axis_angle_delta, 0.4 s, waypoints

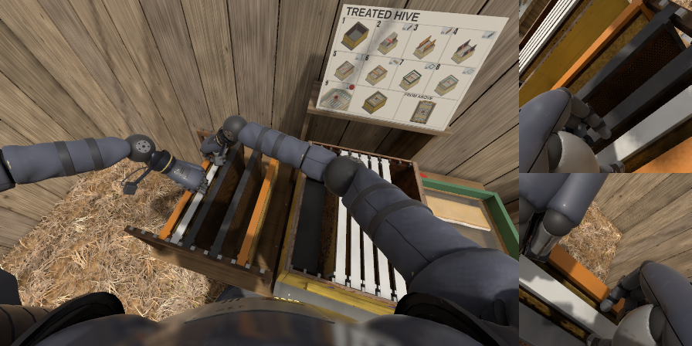R 574 163 257, 13 -4 -99, 29 96 0, 16, tips 15 25 124, 15 68 125, 6 43 74, -10 40 66, -22 39 59. L 438 208 256, 13 -3 -99, 27 96 0, 16, tips 15 -25 124, 15 -68 126, 6 -43 74, -10 -40 66, -22 -39 60. Base. Head 0 54. Camera 124 0 806, 58 0 -81, 0 -100 0

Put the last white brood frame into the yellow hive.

right position: 0.0 0.3 -1.9; rotation: 0.66 -0.16 0.74 0.1; gripper: 1.6; thumb: 0.0 -0.1 0.0; index: 0.0 0.0 0.0; middle: 0.0 0.0 0.0; ring: 0.0 0.0 -0.1; little: 0.0 0.0 0.0
left position: 0.2 0.0 -1.7; rotation: -0.04 -1.00 -0.01 0.1; gripper: 1.6; thumb: 0.0 0.0 0.0; index: 0.0 0.0 0.0; middle: 0.0 0.0 0.0; ring: 0.0 0.0 -0.1; little: 0.0 0.0 0.0
base: 0.0 0.0 0.0
